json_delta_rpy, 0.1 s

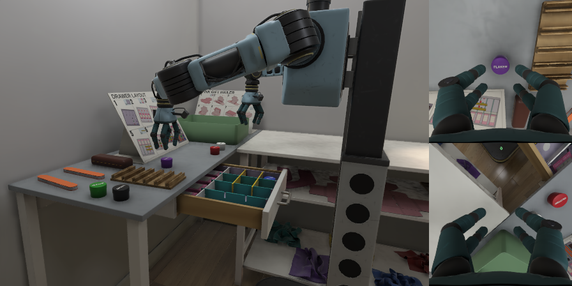R 342 -314 220, 0 0 -100, 66 75 0, 46, tips 19 -31 131, 19 32 131, -19 31 131, -19 -31 131. L 530 82 167, 0 0 -100, -8 100 0, 46, tips 19 31 131, 19 -31 131, -19 -31 131, -19 31 131. Base. Camera -50 875 384, 42 -88 -21, -90 -44 2

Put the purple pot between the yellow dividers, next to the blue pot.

{"left": {"position": {"x": -0.6, "y": -0.1, "z": -11.0}, "grip": 0.40, "thumb": {"thumb_x": 0.0, "thumb_y": -2.0, "thumb_z": 0.0}, "index": {"index_x": 0.0, "index_y": 2.0, "index_z": 0.0}, "middle": {"middle_x": 0.0, "middle_y": 2.0, "middle_z": -0.5}, "ring": {"ring_x": 0.0, "ring_y": -2.5, "ring_z": -0.5}}}
